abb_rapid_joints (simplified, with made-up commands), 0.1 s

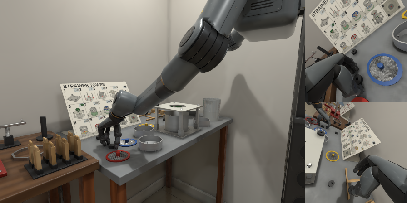R joints 43 56 -62 84 81 -37 -19, 625 -226 186, -1 -2 -100, 67 74 -2, 40, tips 16 18 123, 26 75 124, 6 75 125, -13 40 67. L joints 7 34 -36 72 10 -30 39, 540 314 19, -1 2 -100, -100 1 1, 46, tips 17 -16 124, 26 -78 125, 6 -78 125, -13 -40 66. Torso joints 855. Base. Camera -35 775 312, 60 -79 -15, -80 -61 0
T_ROB_R: MoveAbsJ [43.1,55.8,-61.8,84.3,80.5,-36.8,-18.7], v10, fine, tool0;
T_ROB_R: g_MoveTo 40.5;
T_ROB_R: Set_thumb [16.4,18.1,123.4];
T_ROB_R: Set_index [26.1,74.9,124.5];
T_ROB_R: Set_middle [5.6,75.2,124.7];
T_ROB_R: Set_ring [-13.1,40.2,66.8];
T_ROB_L: MoveAbsJ [6.9,33.9,-35.7,72.1,9.9,-30.2,39.4], v10, fine, tool0;
T_ROB_L: g_MoveTo 45.7;
T_ROB_L: Set_thumb [16.8,-15.6,123.5];
T_ROB_L: Set_index [26.3,-77.7,124.9];
T_ROB_L: Set_middle [5.6,-77.9,124.6];
T_ROB_L: Set_ring [-13.1,-39.9,66.4];
Set_torso [855.0];
Set_base [0.0,0.0,0.0];

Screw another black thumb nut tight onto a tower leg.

T_ROB_R: g_MoveTo 40.9;
T_ROB_R: Set_thumb [16.1,18.3,123.4];
T_ROB_R: Set_index [26.2,74.7,124.5];
T_ROB_R: Set_middle [5.6,75.5,124.6];
T_ROB_R: Set_ring [-13.2,40.2,66.9];
T_ROB_L: g_MoveTo 23.4;
T_ROB_L: Set_thumb [16.8,-28.0,123.5];
T_ROB_L: Set_index [25.3,-65.2,124.9];
T_ROB_L: Set_middle [5.6,-66.0,124.6];
Set_base [-0.1,0.0,0.0];
